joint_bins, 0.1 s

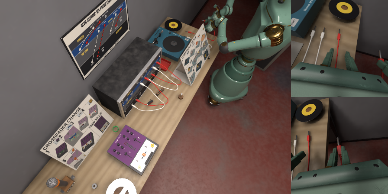R joints 76 47 -100 126 50 -98 128, 479 -198 64, 67 -9 -74, -15 -99 -1, 13. L joints 64 8 -84 97 48 -100 105, 514 -54 67, 67 -13 -73, -21 -98 -2, 36. Torso joints 354. Base. Camera 669 1386 1298, 12 -44 -89, -97 -26 0

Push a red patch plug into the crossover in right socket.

128 128 128 128 128 128 128 0 132 124 125 113 126 139 126 84 128 128 128 128
